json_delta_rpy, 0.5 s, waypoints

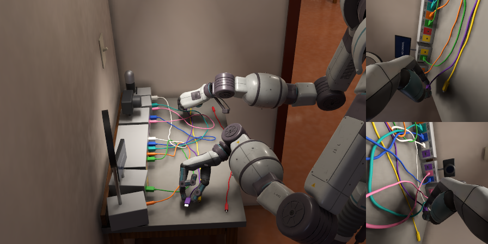R 687 -292 51, 39 -60 -70, 88 47 9, 4, tips 18 39 154, 24 72 155, 9 56 78. L 561 247 49, 12 71 -70, -99 7 -10, 4, tips 19 -41 153, 24 -75 155, 9 -56 79. Base. Camera 327 1274 1084, 19 -80 -57, -98 -21 -4

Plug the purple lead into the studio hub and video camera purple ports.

{"right": {"position": {"x": 13.6, "y": 40.7, "z": 34.0}, "rotation": {"roll": 4.4, "pitch": 13.4, "yaw": 17.3}, "grip": 0.00, "thumb": {"thumb_x": 5.2, "thumb_y": 18.3, "thumb_z": -5.1}, "index": {"index_x": 3.1, "index_y": -17.1, "index_z": -5.9}, "middle": {"middle_x": 0.0, "middle_y": 0.3, "middle_z": -0.3}}, "left": {"position": {"x": 24.4, "y": -45.6, "z": 34.4}, "rotation": {"roll": -8.1, "pitch": 9.1, "yaw": -15.6}, "grip": 0.00, "thumb": {"thumb_x": 2.0, "thumb_y": -11.9, "thumb_z": -3.2}, "index": {"index_x": 1.0, "index_y": 11.5, "index_z": -3.2}, "middle": {"middle_x": 0.0, "middle_y": 0.1, "middle_z": -0.3}}, "base": {"forward": 0.1, "left": 0.0, "turn_left": 0.0}}
